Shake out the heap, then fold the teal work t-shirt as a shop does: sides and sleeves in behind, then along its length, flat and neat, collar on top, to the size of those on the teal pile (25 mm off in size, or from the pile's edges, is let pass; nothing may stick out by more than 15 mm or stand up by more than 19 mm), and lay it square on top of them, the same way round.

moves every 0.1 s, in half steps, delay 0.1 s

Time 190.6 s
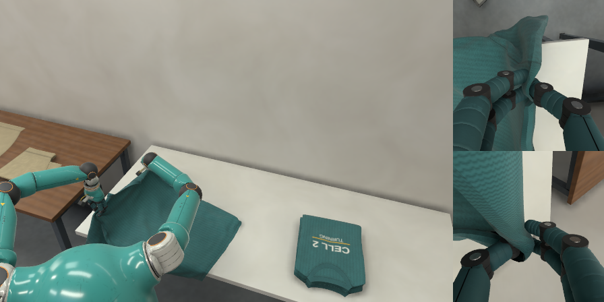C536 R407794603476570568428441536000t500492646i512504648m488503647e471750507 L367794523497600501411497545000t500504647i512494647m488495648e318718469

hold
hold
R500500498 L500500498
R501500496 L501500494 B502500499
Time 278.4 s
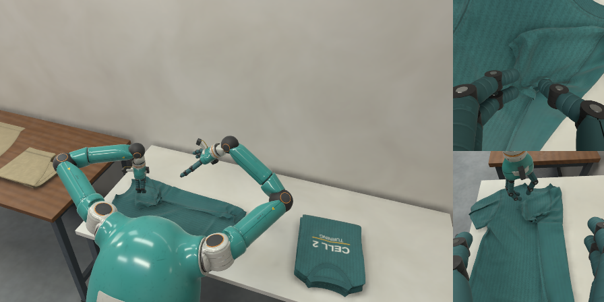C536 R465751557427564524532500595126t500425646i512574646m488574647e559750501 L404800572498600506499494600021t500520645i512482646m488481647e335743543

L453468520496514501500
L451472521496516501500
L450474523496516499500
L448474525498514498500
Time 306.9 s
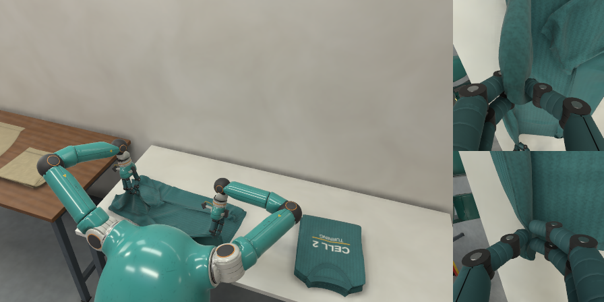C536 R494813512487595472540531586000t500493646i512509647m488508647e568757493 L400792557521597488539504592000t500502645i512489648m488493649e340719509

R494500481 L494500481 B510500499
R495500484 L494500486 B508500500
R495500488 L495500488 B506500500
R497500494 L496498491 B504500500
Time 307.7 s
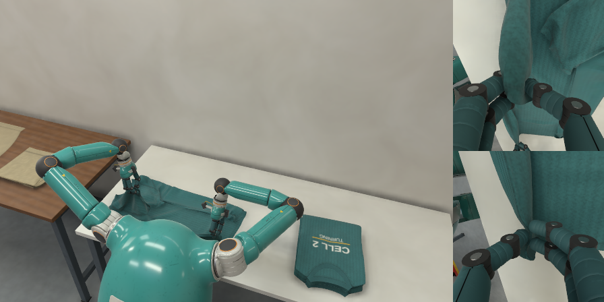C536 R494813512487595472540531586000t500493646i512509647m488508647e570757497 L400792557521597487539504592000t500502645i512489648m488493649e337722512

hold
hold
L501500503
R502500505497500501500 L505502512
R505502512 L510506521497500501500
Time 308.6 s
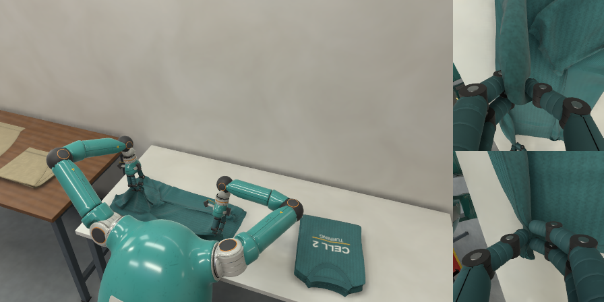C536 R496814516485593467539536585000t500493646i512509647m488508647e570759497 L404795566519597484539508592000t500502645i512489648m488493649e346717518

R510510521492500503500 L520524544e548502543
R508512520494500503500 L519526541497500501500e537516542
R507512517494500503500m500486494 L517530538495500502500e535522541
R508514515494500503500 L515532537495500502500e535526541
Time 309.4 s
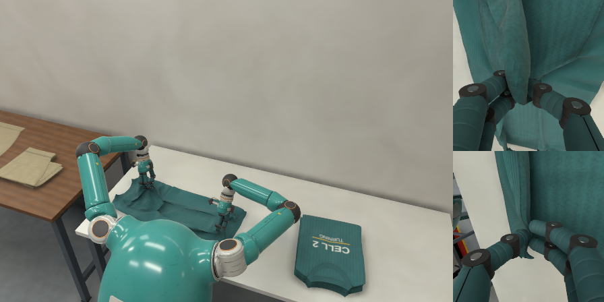C536 R499820523481589458537546581000t500493646i512509647m488508647e569764499 L412809582515596475541517590000t500502645i512489648m488493649e366723537

R506520514494500503500 L513546527495500502500e526548533
R505518512494500503500 L512544524495500502500e514558530
R504514509494500503500 L508538520496500503500e500562522
R503512506495500502500 L504528513e494550515
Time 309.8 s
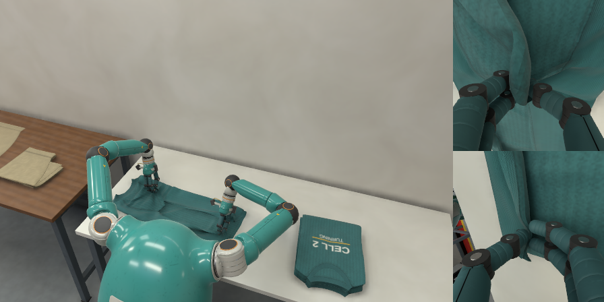C536 R500824525479586454536551578000t500493646i512509647m488508647e567767500 L414818588513595471541522589000t500502645i512489648m488493649e371734544

L501514507500500500500e496526507
Le498510504
R500500500
hold
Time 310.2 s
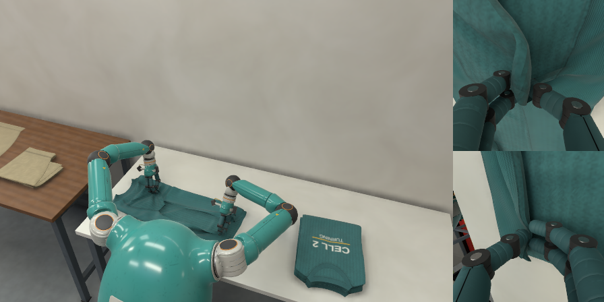C536 R501825526478585452536552577000t500493646i512509647m488508647e567768501 L415821589513595470541522589000t500502645i512489648m488493649e371741546

hold
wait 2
R500498500499500502500 L501500498
hold
hold
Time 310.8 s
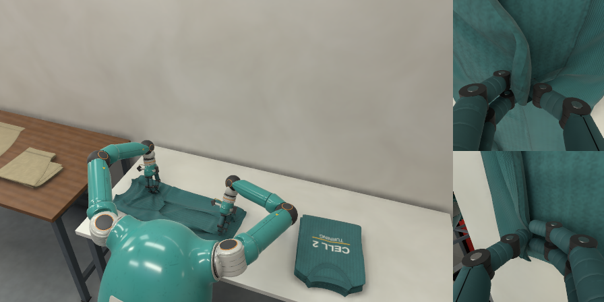C536 R500825526478585452535553577000t500493646i512509647m488508647e567769501 L415821589513595470541522589000t500502645i512489648m488493649e370741546

hold
R502502501
R504502502 L501502503502500501500
R507502504 L502504505
R508504506 L503504506504500502500
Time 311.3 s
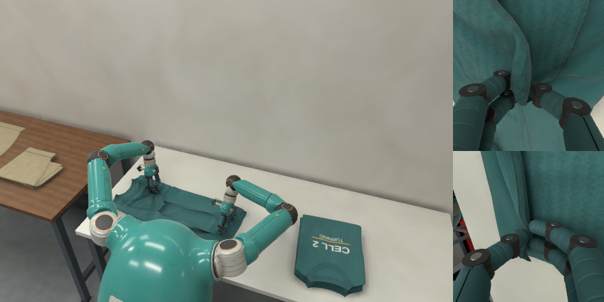C536 R501825526478585452535553577000t500493646i512509647m488508647e567769501 L415821589513595471541521589000t500502645i512489648m488493649e370741546

R508504506 L502504505504500502500e497506501
R507504504 L502504505504500502500e496508500
R505502503 L499504506504500502500e499506502
R504502502 Le500500500
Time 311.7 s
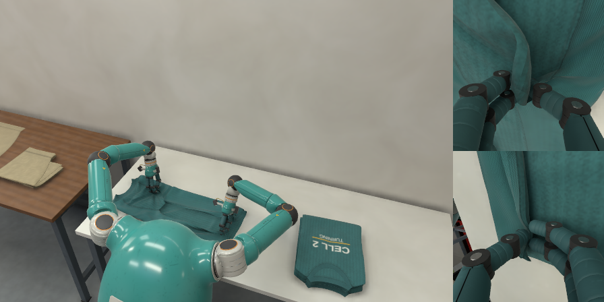C536 R503826527478585452535553577000t500493646i512509647m488508647e567769500 L415822590512596474540520589000t500502645i512489648m488493649e371742546

L501500503
R502502501
hold
R500500500
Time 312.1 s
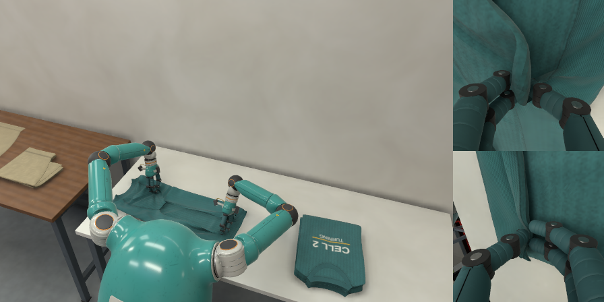C536 R503826528478585452535553577000t500493646i512509647m488508647e567769500 L415822591511596474540519589000t500502645i512489648m488493649e371742546

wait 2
R500498500504500497500t500515492i500489495m500488495 L500500500502502501500t500512501i500500498m500495498
R501498503506500497500t500504496i500497498m500497498 L502500501t500523500i500491498m500485497
R503498504510500494500t500492498i500507499m500508499 L503500504503500499500t500526499i500489497m500482496
R503498504514500494500t500488499i500510500m500511499 L503500506503500499500t500515500i500492500m500487499
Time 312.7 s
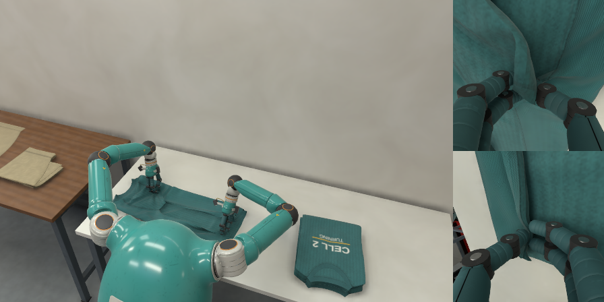C536 R503826528479586454536551578000t500492646i512509647m488508647e567769500 L415822591511596475541519589006t500511645i512488647m488490647e371742546

R502496505514500494500t500487500i500511500m500512500 L503498506504500500500t500502500m500496500
R503496506514500494500t500493501i500506501m500507501 L503498506504500500500t500496501m500501502
R503498506514500494500m500502500 L503500508504500500500m500502501
R501500507514500494500 L503500508504500500500
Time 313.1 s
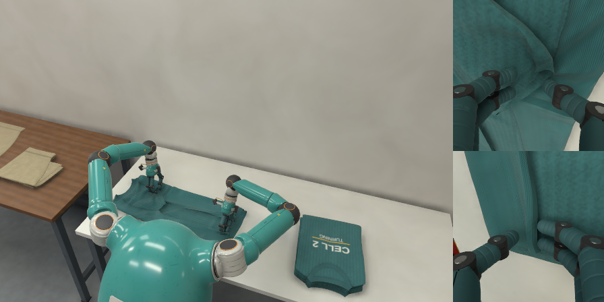C536 R504826529483591463538541583022t500480645i512519646m488519646e569766499 L416822592511597478541516590028t500524645i512479647m488478646e371741546

R503500508514500494500 L504498509506500501500t500499500e496504500
R504500509515500492500 L506500510507500499500
R504500509515500492500 L506500510507500499500
R503500511514500494500 L505498512507500499500
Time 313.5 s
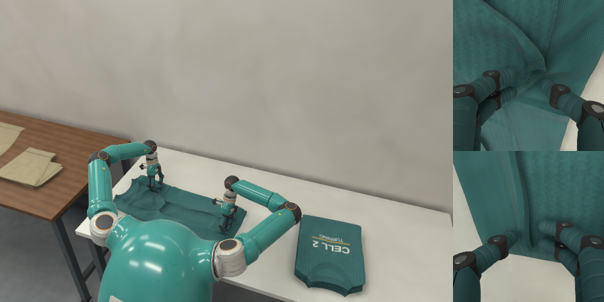C536 R505826531488596473540529587022t500479646i512520647m488519646e570764498 L417822594511598482541512590025t500522646i512479647m488479646e371742546

R505500512514500494500 L507498513509500500500
R507500513514500494500 L508500515509500500500
R508500515514500494500 L507498517512500499500
R509498518514500494500 L508494520513500497500
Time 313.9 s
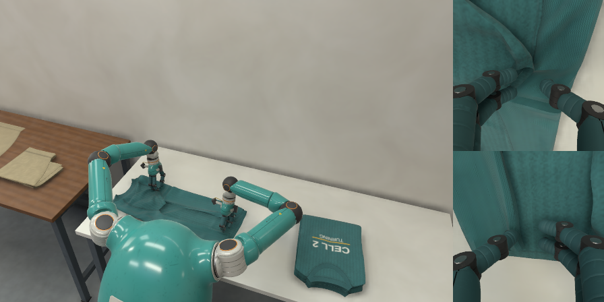C536 R506826534493598484541517590022t500479646i512520647m488519646e570763497 L418822597511599488541507591025t500522646i512479647m488479646e371741546

R509496518515500492500e500484500 L509490518515500497500
R506494514514500494500 L508490515514500498500
R504490509511500497500 L503488506510500498500
R503488504506500497500 L501484503506500501500
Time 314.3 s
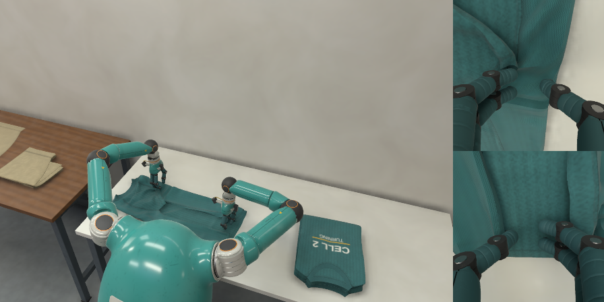C536 R508825538498600495541506591022t500479646i512520647m488519646e571760497 L420820602513599498541497591025t500522646i512479647m488479646e370740545

R501482503 L500478500504500500500
R501474503 L500474500
R501466503503500499500 L498470499502500501500
R501460503 L498464499504500502500e492488494
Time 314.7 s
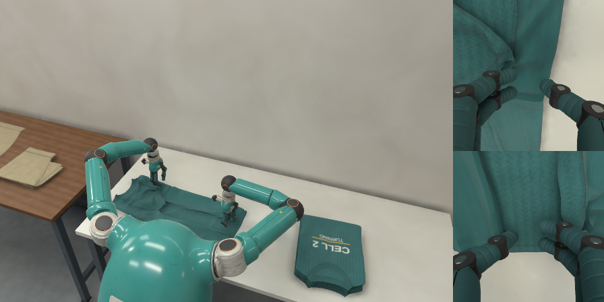C536 R508821539499600498541502591022t500479646i512520647m488519646e571758497 L420816602513599501541493591025t500522646i512479647m488479646e369737544

R502456501 L499460497504500502500e492488494
R500452500501500498500 L499458497e492490494
R500460500 L499464497502500501500
R500470500 L499474497
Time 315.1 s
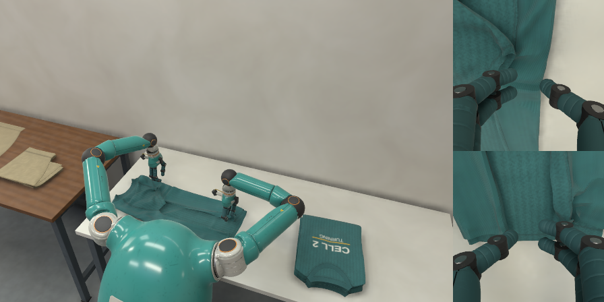C536 R508812539500600499541500591022t500479646i512520647m488519646e571753496 L420807602512599504541492591025t500522646i512479647m488479646e367735543

R500484500 L501486498
R500494500
hold
hold
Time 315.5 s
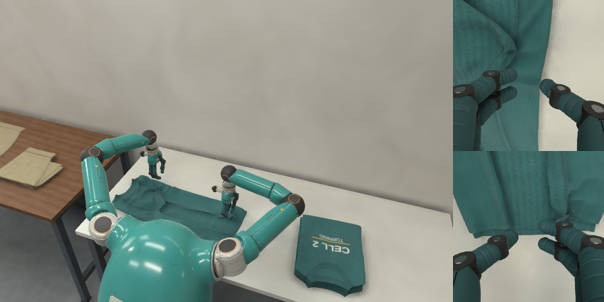C536 R508807539500600500541500591022t500479646i512520647m488519646e570751496 L420804601512599504541491591025t500522646i512479647m488479646e366733542

R503500504502494501500t500492500i500508500m500509501
R505502507502484501500t500489500i500510500m500511501
R509502514500474500500t500491500
R511502517498468499500m500505500
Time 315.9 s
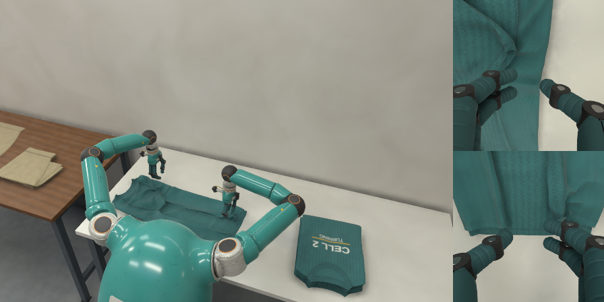C536 R509808540500600500534500594038t500472646i512527647m488526647e571752496 L420804601512599504541491591025t500522646i512479647m488479646e366733542

R511502517500466500500
R512502515500464500500
R514502516500464500500
R513502518500466500500
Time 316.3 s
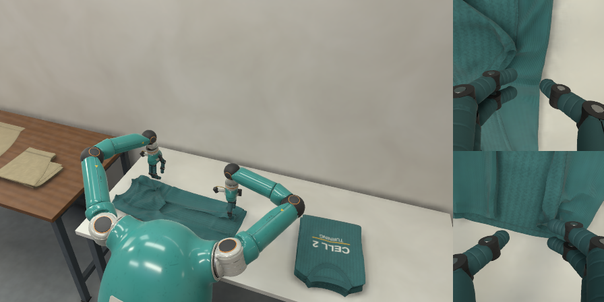C536 R512808544500600500508500600043t500469646i512529647m488530647e571753496 L420804601512599504541491591025t500522646i512479647m488479646e366733542

R511502517500466500500
R511502517501464498500e500496500
R511502517501464498500
R513500518500466500500
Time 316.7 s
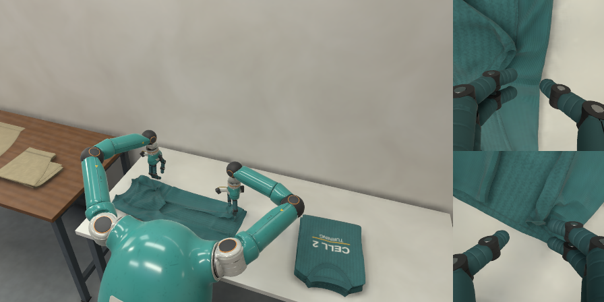C536 R515808548500600500482500598043t500469646i512529647m488530647e570753497 L420804601512599504541491591025t500522646i512479647m488479646e366733542

R512502515500466500500
R512502515500464500500
R511500517500464500500
R513500518500466500500
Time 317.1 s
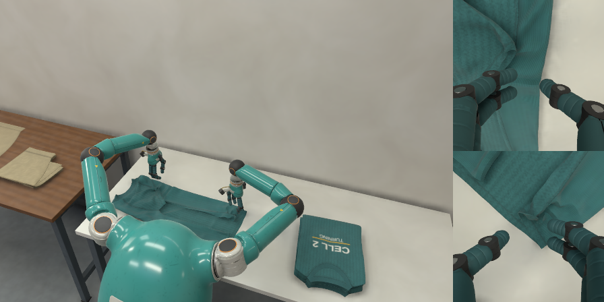C536 R517809551500600500456500590043t500469646i512529647m488530647e570754497 L420804601512599504541491591025t500522646i512479647m488479646e366733542

R513502518500466500500
R512502515500464500500
R512502515502464501500
R511502517502464501500
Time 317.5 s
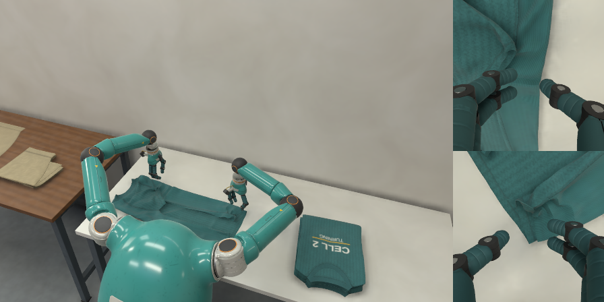C536 R520809555500600500434500575043t500469646i512529647m488530647e570755498 L420804601512599504541491591025t500522646i512479647m488479646e366733542

R513502518500466500500
R511502517501466498500e495496504
R511502517501464498500e495494504
R511502517500466500500
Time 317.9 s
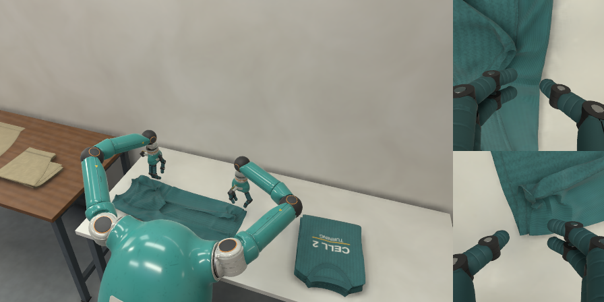C536 R523809559500600500417500555043t500469646i512529647m488530647e569755499 L420804601512599504541491591025t500522646i512479647m488479646e366733542

R511502514500472500500
R509500509500480500500
R504500505500490500500
hold
